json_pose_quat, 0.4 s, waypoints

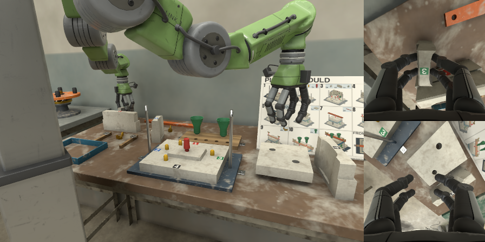R 474 -236 184, 0 0 -100, 98 -18 0, 43, tips 18 -30 147, 18 30 146, -18 29 147, -18 -29 147. L 362 608 82, 0 0 -100, 13 -99 0, 22, tips 18 20 146, 18 -18 146, -18 -18 146, -18 20 146. Base. Camera -123 -538 371, 58 76 -29, 79 -61 -4
{"right": {"position": [0.474, -0.236, 0.184], "rotation": [0.000, 0.768, 0.640, 0.000], "gripper": 0.043, "thumb": [0.018, -0.030, 0.147], "index": [0.018, 0.030, 0.146], "middle": [-0.018, 0.029, 0.147], "ring": [-0.018, -0.029, 0.147]}, "left": {"position": [0.362, 0.608, 0.082], "rotation": [0.002, -0.998, -0.063, -0.001], "gripper": 0.022, "thumb": [0.018, 0.020, 0.146], "index": [0.018, -0.018, 0.146], "middle": [-0.018, -0.018, 0.146], "ring": [-0.018, 0.020, 0.146]}, "base": [0.000, 0.000, 0.000]}

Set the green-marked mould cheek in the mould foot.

{"right": {"position": [0.473, -0.236, 0.184]}, "left": {"position": [0.364, 0.604, 0.098], "rotation": [0.002, -0.999, -0.052, -0.001], "gripper": 0.005, "thumb": [0.018, -0.015, 0.126], "index": [0.018, 0.029, 0.114], "middle": [-0.018, 0.028, 0.114], "ring": [-0.018, -0.028, 0.114]}}
